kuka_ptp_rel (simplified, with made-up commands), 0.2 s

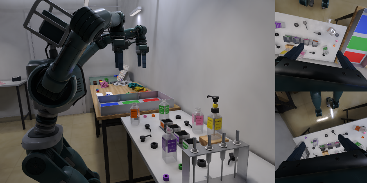R joints 144 37 -103 107 -44 98 -112, 328 -130 444, 0 0 -100, 0 100 0, 110. L joints 132 26 -116 72 -54 97 -140, 506 171 419, 0 0 -100, 0 100 0, 110. Torso joints 396. Base. Camera 213 -1060 524, 20 96 -21, 98 -21 -4

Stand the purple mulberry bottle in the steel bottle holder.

R: PTP_REL {A1 0.14, A2 0.00, A3 0.08, A4 0.14, A5 0.10, A6 -0.01, A7 0.16}
L: PTP_REL {A1 0.17, A2 0.20, A3 0.02, A4 0.34, A5 0.01, A6 -0.03, A7 0.14}
SET_base({forward 51.1, left -20.8, turn_left 1.02})
